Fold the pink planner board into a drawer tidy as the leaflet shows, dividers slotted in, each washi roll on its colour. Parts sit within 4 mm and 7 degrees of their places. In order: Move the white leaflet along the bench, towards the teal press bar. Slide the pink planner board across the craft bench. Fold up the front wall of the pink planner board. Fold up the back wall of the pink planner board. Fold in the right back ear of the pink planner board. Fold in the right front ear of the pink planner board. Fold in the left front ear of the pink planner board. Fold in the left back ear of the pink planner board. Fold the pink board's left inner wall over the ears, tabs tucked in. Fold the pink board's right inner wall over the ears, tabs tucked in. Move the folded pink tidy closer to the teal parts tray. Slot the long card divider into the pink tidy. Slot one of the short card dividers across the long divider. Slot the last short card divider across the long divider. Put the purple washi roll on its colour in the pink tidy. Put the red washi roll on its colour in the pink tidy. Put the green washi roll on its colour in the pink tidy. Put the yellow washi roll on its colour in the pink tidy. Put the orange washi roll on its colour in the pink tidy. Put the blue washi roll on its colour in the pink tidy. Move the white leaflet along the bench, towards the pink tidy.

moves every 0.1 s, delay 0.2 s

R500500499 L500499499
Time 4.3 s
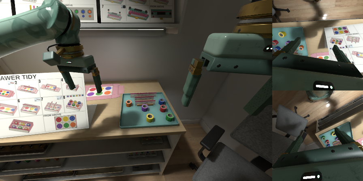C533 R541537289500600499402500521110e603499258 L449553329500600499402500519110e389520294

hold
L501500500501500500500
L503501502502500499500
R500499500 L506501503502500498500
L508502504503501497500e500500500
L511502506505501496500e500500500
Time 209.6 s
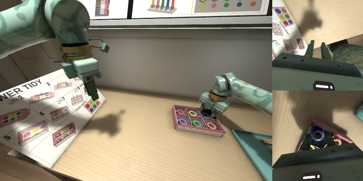C533 R598607343500600499550499413044e610552272 L462551316500600500570500429024e395518298

hold
R500487500 L481494506500495500509
R499473499500499500500 L462488513500489500517
R494462496501498500500 L453486515500487500500
R490459493502497500500 L454486516500487500509
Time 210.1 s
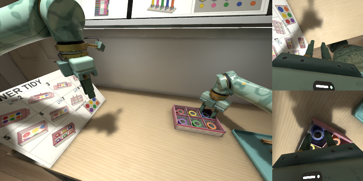C533 R597605343500600499550499413044e610550272 L458550317500600500572500431024e392518296

R487468492506490498500 L455486516500487500500
R483479491510482496500 L455486516500486501509
R481486490512478495500 L455486516500487501500
R480489490512478495500 L454486516500487501500
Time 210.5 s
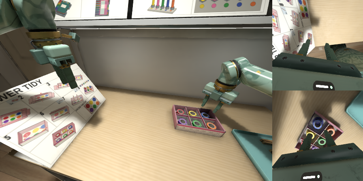C533 R594590341501600504557503418044e613543269 L439544325501600500584499446050e383518287

R479491489511478494500 L454487516500487501500
R479491489511479492500 L454489516501487501500
R481491490511480492500 L457493516501487501500
R483492491509483493500 L461497515500489501500
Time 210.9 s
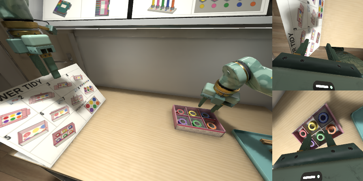C533 R584584336506597525583509445044e619543263 L417538333501600500594499466059e379516280

R490495495505490495500 L466501515500494501500
L470504513
L475505511501499501500
L480505508
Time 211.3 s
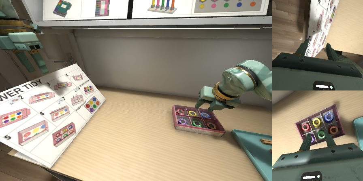C533 R578582333508593537593506464044e621542260 L403537339501600500598499478059e378515278

L489503504500500501500
hold
L500499500
R500500499
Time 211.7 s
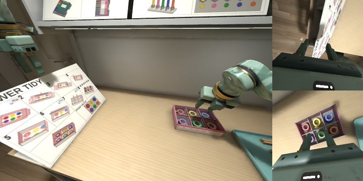C533 R578582333508593537593506464044e621542259 L394539342501600500598499479059e378515278

hold
hold
R516497486497497500500 L500508499500500497500
R533494473494495500500 L499517499499500494500
R539492467492494500500 L500516499498500490500
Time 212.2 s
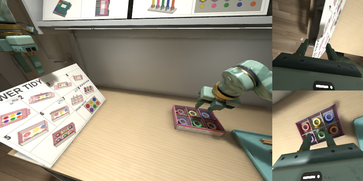C533 R579582332508593536593506465044e621542259 L394540342500600500598500479059e378515278

R539493467492494499500 L501510499497500486500
R538494468492493499500 L502509499497500485500
R538494467492493500500 L502508499497500485500
R539493467492494500500 L502508499497500485500
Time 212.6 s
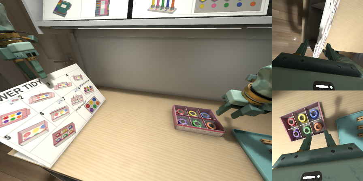C533 R595579319506596527596502473044e629540246 L394546342517598496596482479059e376521279

R539493467492494500500 L502507499497501485500
R539493467492493500500 L502508499496501484500
R538493468492493500500 L502507499497500485460
R536493470492494500500 L501504499499500491460
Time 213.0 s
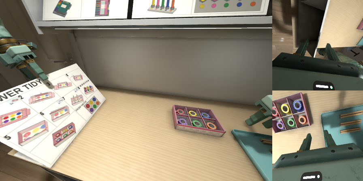C533 R612576305503599516598500482044e633539232 L395550342539592491589460480059e374525279

R533494472493495500500 L500500499500500497462
R529495475494495501500 L500499499
R526496478494496501500
R521496482495497500500
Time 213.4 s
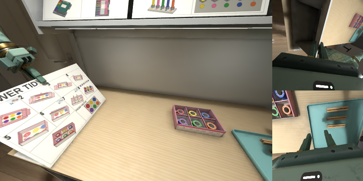C533 R627573293501600507600500491044e635539221 L396551342549586490584450481002e374528280

R517497486496497500500
R509498492
R503499497
R500499499
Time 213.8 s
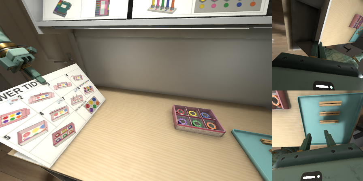C533 R635572286499600501600501497044e635540217 L396551342549587489585450481002e374528280

hold
L500497499
L505481498
L513465495
L526464491
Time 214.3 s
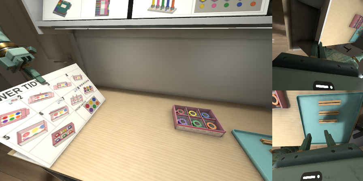C533 R636572285500600500600500497044e635539217 L396550342549587489585450481002e374528279

L536475488500501499500
L538487486500507499500
L537494485500514499500
L535498485499517499500
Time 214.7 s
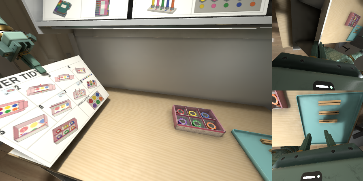C533 R636572285500600500600500497044e635539217 L408538338548587489585451480002e375523280

L535498485499518499500
L534499486500518499500
L534499486500518499500
L534498486500518500500
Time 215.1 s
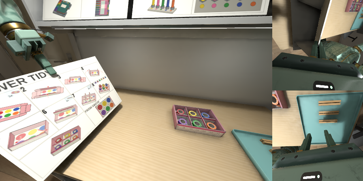C533 R636572285500600500600500497044e635539217 L423537332544587477577450459002e378522282

L534498486500518500500
L534499486500519500500
L533499486499518499500
L533498486499518499500
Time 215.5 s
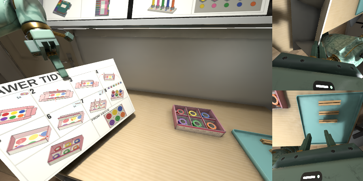C533 R636572285500600500600500497044e635539217 L438537326536587466563451440002e383520288

L533499487500518500500
L533499487500518500500
L532499487499517500500
L532499487499517500500
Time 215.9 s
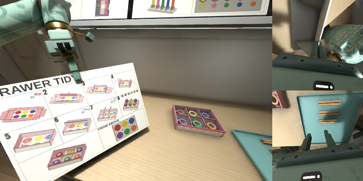C533 R636572285500600500600500497044e635539217 L452538321525587457544451425002e391516294

L533499487500518500500
L533499488500518500500
L532499490499517500500
L532500491499517500500
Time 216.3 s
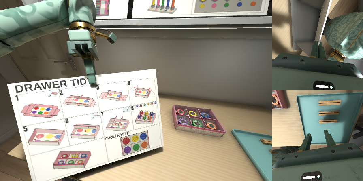C533 R636572285500600500600500497044e635539217 L467538315512587452522451416002e402513300

L533501491500517500500
L534502492500518500500
L535502493500516500500
L539502493500510500500
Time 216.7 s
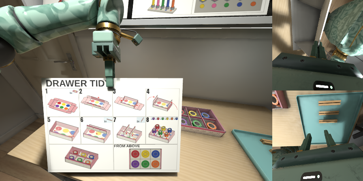C533 R636572285500600500600500497044e635539217 L479538312501587450502450413002e418509305

L544503492
L546504492
L544505493
L538508494
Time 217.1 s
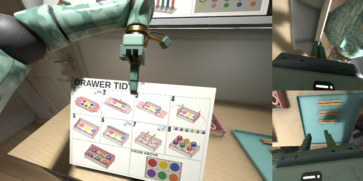C533 R636572285500600500600500497044e635539217 L497540309493587451487450414002e436507307

L531512494
L522516496
L514518497
L506516498499499500500
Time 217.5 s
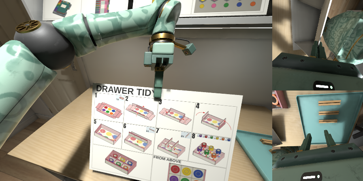C533 R635572285500600500600500497044e635539217 L515545307493587451487450414002e451510308

L501511499
L499505500
hold
hold
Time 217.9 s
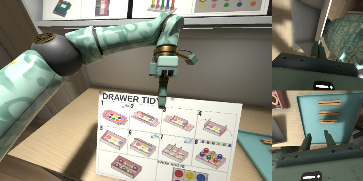C533 R636572285500600500600500497044e635539217 L518551306493587450488450414002e454515310

L500500499500500500540
L500500499500500500540
L500500499501500500540
L499500500501500500517
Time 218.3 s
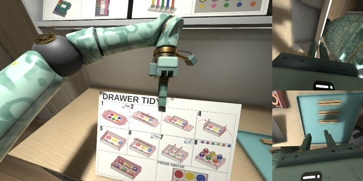C533 R636572285500600500600500497044e635539217 L518551306493586450488449415029e454516310

hold
hold
L500498499501500500500
L500490501510500498500
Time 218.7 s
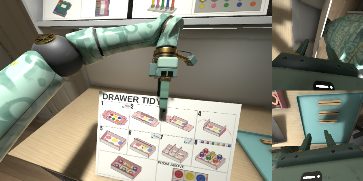C533 R636572285500600500600500497044e635539217 L518552306493587451488450414059e454516310

L501480503520500497500
L501475504525500496500
L500475504525500496500
L495474503522500497500
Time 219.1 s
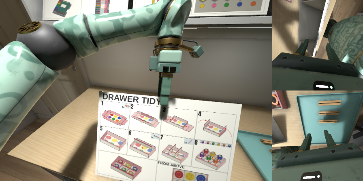C533 R636572285500600500600500497044e635539217 L518546307496595469487468406059e452511308

L488474499518500498500
L473480492511500498500
L460489487
L455494486500500500500
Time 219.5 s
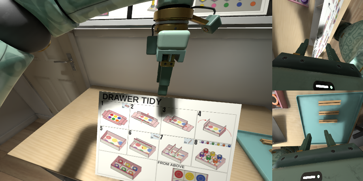C533 R635572285500600500600500497044e635539217 L514535308500600499486499401059e446500302

L457496486
L463497487
L468497488
L472498490
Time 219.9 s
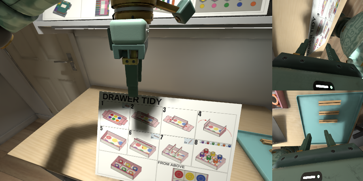C533 R636572285500600500600500497044e635539217 L496533302501600501486501401059e428499301

L478498492
L487499495
hold
hold
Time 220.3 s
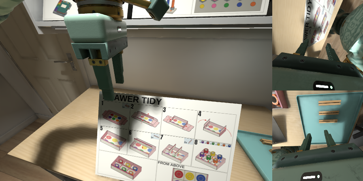C533 R636572285500600500600500497044e635539217 L486532299501600500486500401059e417500299

hold
hold
hold
hold
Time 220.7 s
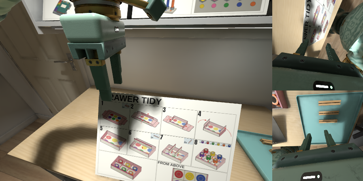C533 R636572285500600500600500497044e635539217 L485532299500600500486500401059e416500298

hold
hold
hold
hold
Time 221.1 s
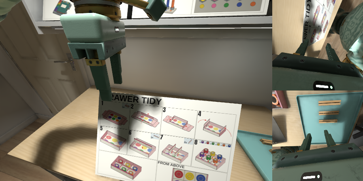C533 R636572285500600500600500497044e635539217 L485532299500600500486500401059e416500298

hold
hold
hold
hold
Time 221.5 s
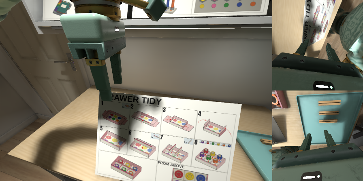C533 R636572285500600500600500497044e635539217 L485532299500600500486500401059e416500298

done
